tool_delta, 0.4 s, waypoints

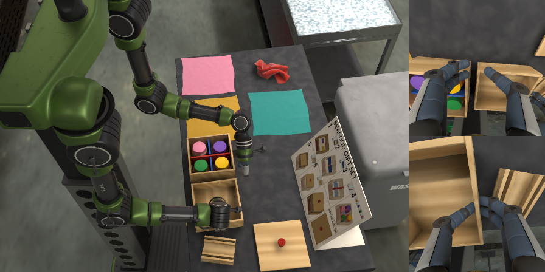R -44 1507 655, 0 100 0, 9 0 -100, 1, tips 0 -8 144, 12 10 146, -12 10 146. L 60 1439 853, 0 100 0, 9 0 -100, 26, tips 0 22 145, 12 -21 147, -12 -21 147. Base. Camera 1566, -5 81 58, 100 7 0

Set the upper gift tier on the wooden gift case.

R622491499500500500499t500524485i500480490m500478490 L500500500500500500501t500500500i500500500m500500500 B500500500
